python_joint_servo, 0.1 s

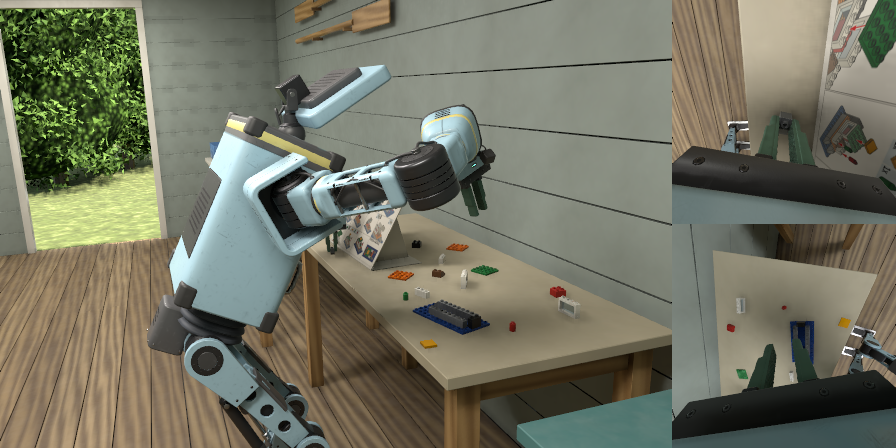R joints 143 63 -93 119 -85 91 -57, 474 -298 324, 31 0 -95, -88 -38 -29, 24. L joints 126 88 -125 99 -94 64 91, 381 556 21, 1 0 -100, 98 -20 1, 14. Torso joints 402. Base. Camera -244 -1464 615, 30 93 -23, 95 -31 -4
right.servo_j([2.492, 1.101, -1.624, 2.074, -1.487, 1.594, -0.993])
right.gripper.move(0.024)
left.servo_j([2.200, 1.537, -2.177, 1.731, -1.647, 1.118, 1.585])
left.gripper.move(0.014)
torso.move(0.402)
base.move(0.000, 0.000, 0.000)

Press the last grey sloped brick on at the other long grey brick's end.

left.gripper.move(0.000)
